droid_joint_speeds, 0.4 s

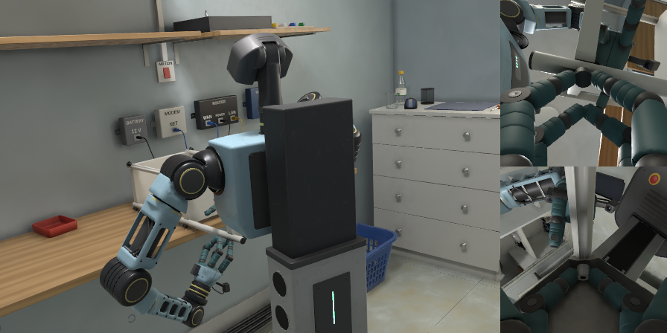R joints 110 24 -128 112 -21 44 -75, 280 34 837, -52 51 -68, 18 -71 -68, 112, tips 19 -92 115, 19 92 115, -19 11 132, -19 -13 132. L joints 1 42 -66 89 11 87 -64, 254 76 813, 18 -65 74, 98 10 -16, 12, tips 19 13 131, 19 -14 131, -19 -6 127, -19 6 127. Torso joints 592. Base. Camera -944 601 1346, 86 -46 -23, -48 -87 -8

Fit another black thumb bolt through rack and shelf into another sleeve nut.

[0.00, 0.00, 0.00, 0.00, 0.00, 0.00, 0.00, 0.00, 0.000, 0.000, 0.000, 0.000, 0.000, 0.000, 0.000, 0.000, 0.000, 0.000, 0.000, 0.000, -0.37, -0.19, 0.51, 0.00, -0.46, -0.03, -1.85, 1.00, 0.000, 0.000, 0.000, 0.000, 0.000, 0.000, 0.000, 0.000, 0.000, 0.000, 0.000, 0.000, 0.000, 0.000, 0.000, 0.000]
